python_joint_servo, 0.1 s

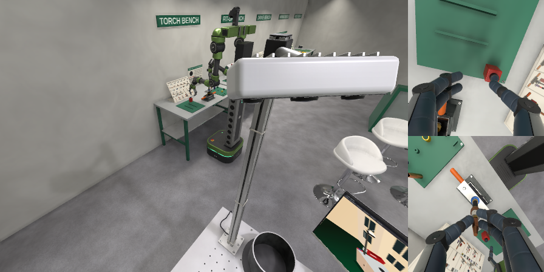R joints -28 -5 123 -35 -97 -127, 422 -107 1092, -1 1 -100, -82 58 1, 5, tips 0 -13 145, 12 9 147, -12 10 147. L joints -11 -2 90 -15 -50 -156, 508 162 913, 0 0 -100, 99 14 -1, 47, tips 0 32 146, 12 -32 146, -12 -31 146. Torso joints 824. Base. Camera -1060 1830 1866, 51 -63 -59, -77 -64 1
right.servo_j([-0.490, -0.090, 2.151, -0.605, -1.685, -2.223])
right.gripper.move(0.005)
right.move_thumb(0.000, -0.013, 0.145)
right.move_index(0.012, 0.009, 0.147)
right.move_middle(-0.012, 0.010, 0.147)
left.servo_j([-0.184, -0.037, 1.563, -0.263, -0.874, -2.717])
left.gripper.move(0.047)
left.move_thumb(0.000, 0.032, 0.146)
left.move_index(0.012, -0.032, 0.146)
left.move_middle(-0.012, -0.031, 0.146)
torso.move(0.824)
base.move(0.000, 0.000, 0.000)

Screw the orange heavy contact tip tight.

right.servo_j([-0.520, -0.026, 2.086, -0.740, -1.900, -1.943])
right.gripper.move(0.003)
right.move_thumb(0.000, -0.011, 0.145)
right.move_index(0.012, 0.005, 0.147)
right.move_middle(-0.012, 0.008, 0.146)
left.move_thumb(0.000, 0.032, 0.145)
left.move_index(0.012, -0.031, 0.146)
